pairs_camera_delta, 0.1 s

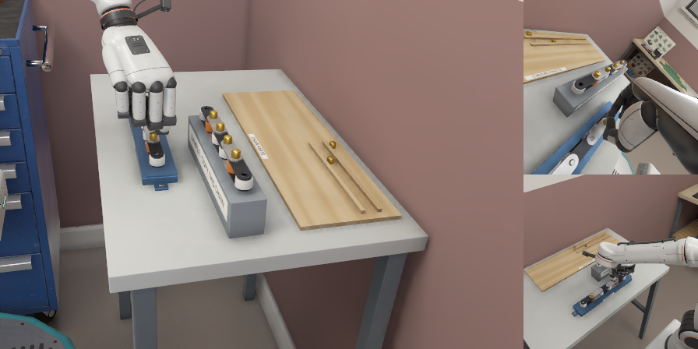R -206 -81 1042, -8 86 51, 59 45 -67, 0, tips 24 58 154, 26 78 157, 9 62 105, -14 57 93, -30 55 84. Base. Camera 1392, 8 -86 -51

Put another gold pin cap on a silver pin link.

position x=+0 y=+0 z=+0 rotation rx=-0.1 ry=+0.0 rz=+0.0 thumb thumb_x=+2 thumb_y=+8 thumb_z=-4 index index_x=+2 index_y=-10 index_z=-5 middle middle_x=+0 middle_y=-1 middle_z=-5 ring ring_x=+0 ring_y=+0 ring_z=-4 little little_x=+1 little_y=+0 little_z=-4 | base forward=+0 left=+0 turn_left=+0.0
